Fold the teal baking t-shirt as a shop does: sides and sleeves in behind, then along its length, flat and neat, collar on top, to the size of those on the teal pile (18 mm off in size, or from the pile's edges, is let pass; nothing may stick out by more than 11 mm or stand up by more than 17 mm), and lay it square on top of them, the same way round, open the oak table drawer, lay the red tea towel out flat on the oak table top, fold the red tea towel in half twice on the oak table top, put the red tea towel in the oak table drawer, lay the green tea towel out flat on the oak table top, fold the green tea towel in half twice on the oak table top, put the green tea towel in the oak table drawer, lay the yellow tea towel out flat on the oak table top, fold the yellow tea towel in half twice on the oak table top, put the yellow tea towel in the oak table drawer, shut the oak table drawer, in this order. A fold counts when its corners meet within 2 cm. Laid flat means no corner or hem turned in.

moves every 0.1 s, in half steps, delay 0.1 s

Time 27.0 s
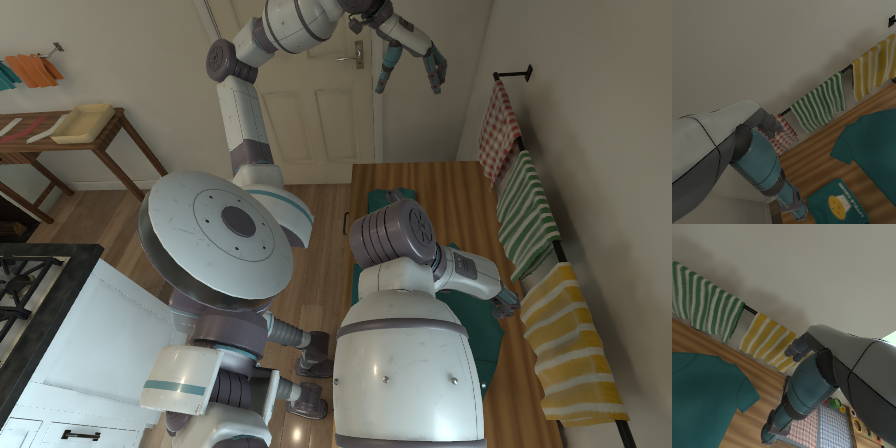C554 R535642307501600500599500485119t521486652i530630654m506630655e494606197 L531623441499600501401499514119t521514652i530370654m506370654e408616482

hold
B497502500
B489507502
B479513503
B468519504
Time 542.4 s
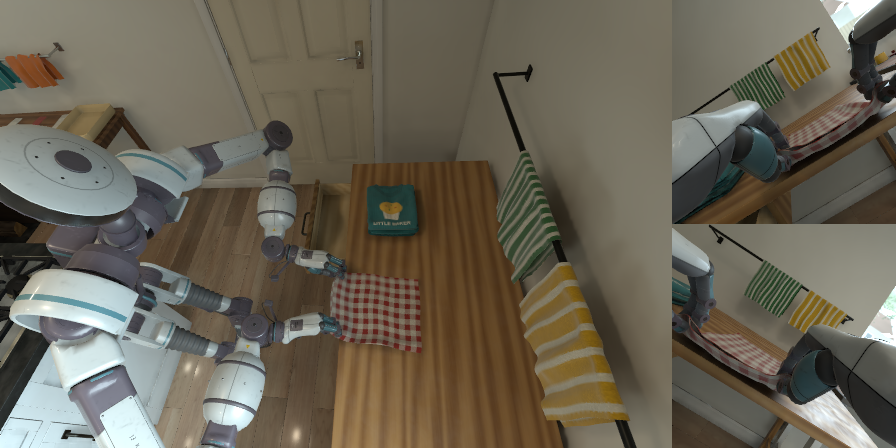C554 R466762333557582501582443500000t522552652i529571655m506568653e389712220 L468765385556582489419557515000t522448651i530429654m506431653e414700505

R517458496499498531500e527450491 L516458498505500529500
R522454495499498531500e529446492 L521454497505502529500
R525454495499500531500e529446495 L525454495507502530500
R529456492499500531500e531444501 L528454494507500530500
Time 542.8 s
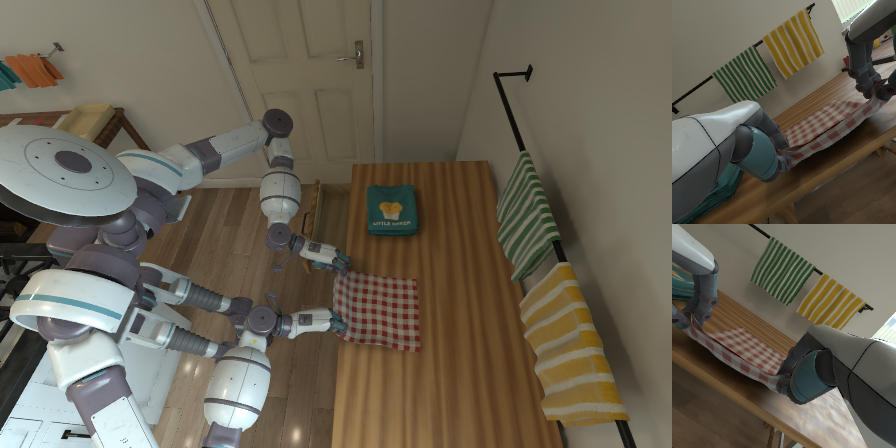C554 R469753332538593501593462501000t522552652i529570655m506568653e395702219 L472756384537592492409538517000t522448651i531429654m506431653e419689506

R531458492499500531500e531446501 L530458493507500530500
R537462491499500531500e530450505 L536462492505500529500t501489496
R541466491498500529500e532452509 L540464493504500531500
R549468491499500528500e535454513 L549466494506500532500
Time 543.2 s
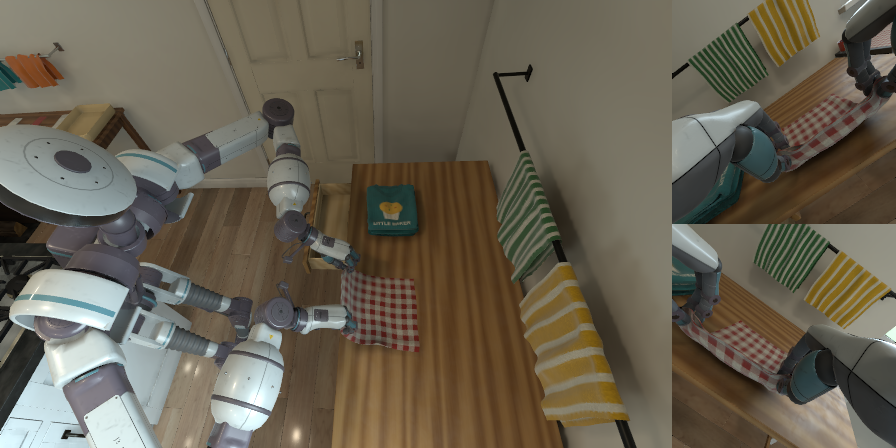C554 R475746330519598501598481501000t522552652i529570655m506568653e400693220 L477749383519598496404520518000t522448651i531429654m506431653e423680503

R557470489500500529500 L556470491505500529500
R561476487500500529500 L559474490504500527500
R555480488499500523500 L554478490505500522500
R544486490499500516500 L542486494504500517500e525476473
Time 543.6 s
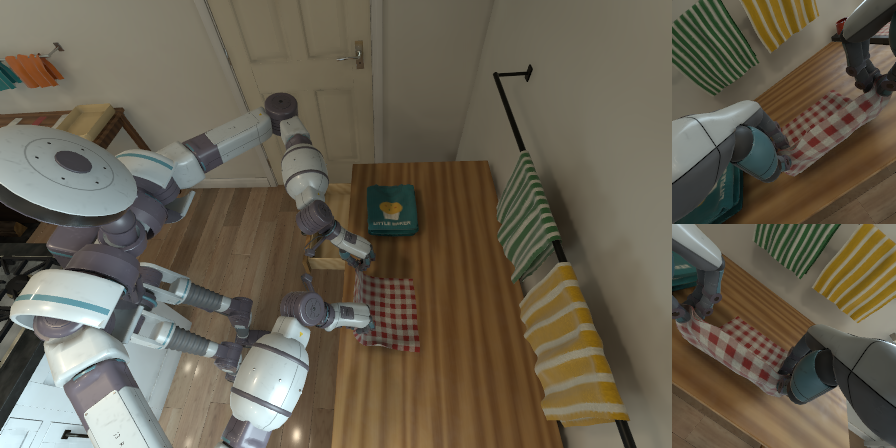C554 R487740328496600500600504501000t522552652i529570655m506568653e409684224 L490743381496600500402496519000t522448651i531429654m506431653e432670496

R530492493500500512500 L529490495502500511500
R515494495 L516494498501500506500
R504498498
hold
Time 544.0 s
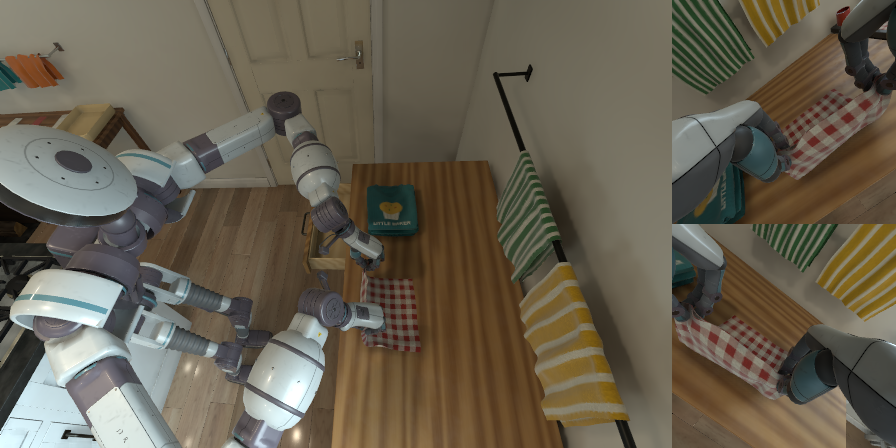C554 R491739327491600501600509502000t522552652i529570655m506568653e411683226 L493742380490600501402490519000t522448651i531429654m506431653e434668493

hold
hold
hold
R511506498501500503500 L509506497501500503500
R525514495500500507500 L522514492501500506500
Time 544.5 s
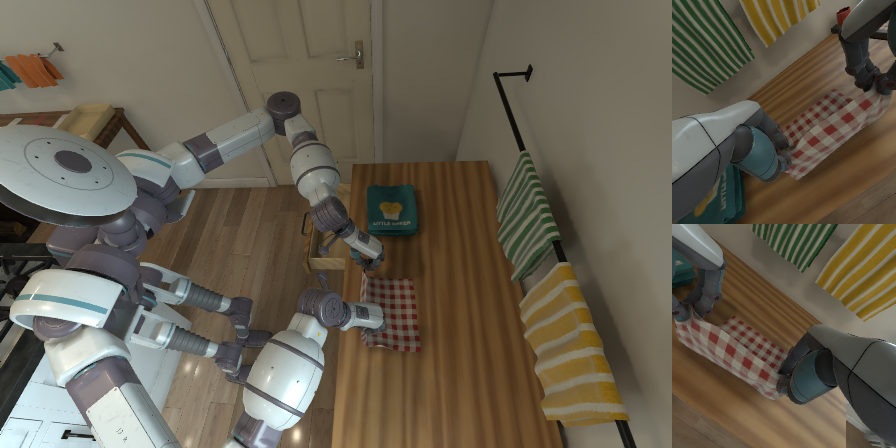C554 R491739327491600501600509502000t522552652i529570655m506568653e411683226 L494742380491600501402491519000t522448651i531429654m506431653e435668492

R539522492499500509500e518498516 L535524489501500510500
R549530491500500512500 L545530486501500513500
R553532491500500512500 L549532486503500514500
R550534492500500512500 L546532487502500511500e526506460
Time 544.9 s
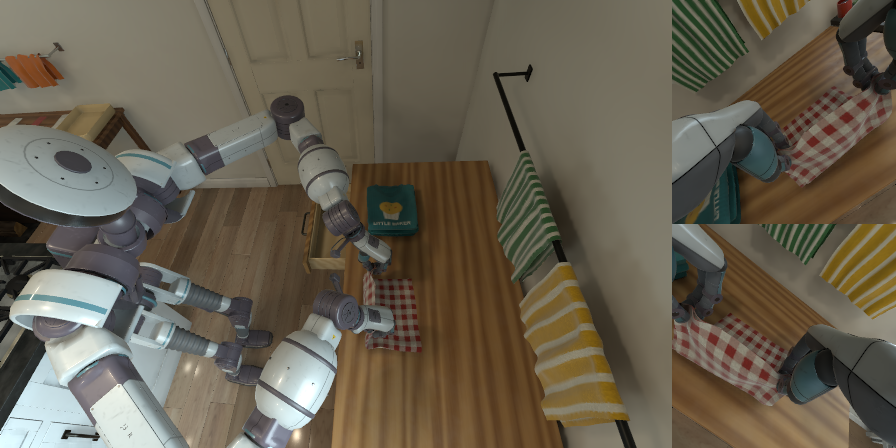C554 R498743326484599500599516501000t522552652i529570655m506568653e415683229 L500746378484599502403484519000t522448651i531429654m506431653e438670488

R548534493500500512500 L544534490502500508500e523504465
R545536493499500509500 L543536492502500508500
R545540493500500507500 L540540493502500508500
R547538494500500507500 L543538492500500507500
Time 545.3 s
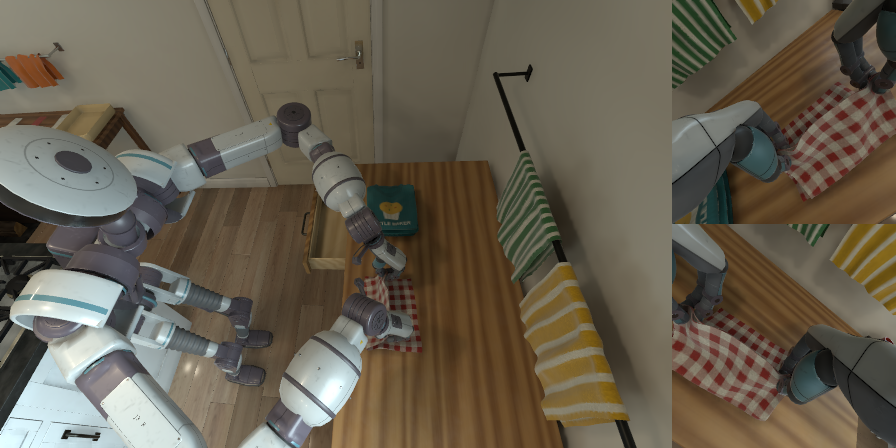C554 R508751324475597500597525502000t522552652i529570655m506568653e420686236 L509754376475597504405475518000t522448651i531429654m506431653e444672479

R544540495500500507500e522510533 L542540494500500507500
R539542494500500507500e520510532 L538542493501500506500
R535540494500500504500e520514532 L534538496501500506500
R529538495500500504500e516514527 L529534495501500506500
